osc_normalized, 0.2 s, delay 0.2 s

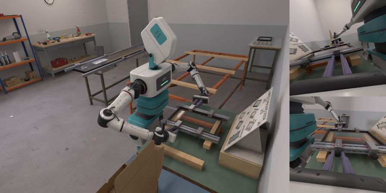R 334 -189 99, -5 91 -42, 100 1 -10, 28. L 329 171 95, 1 -100 0, -100 -1 -9, 22. Base. Camera 772 -1075 880, -53 71 -47, 81 58 -5

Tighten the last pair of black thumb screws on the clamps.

[0.000, 0.000, 0.000, 0.000, 0.000, 0.000, 0.42, 0.000, 0.000, 0.000, 0.000, 0.000, 0.000, 0.41, 0.000, 0.000, 0.000]
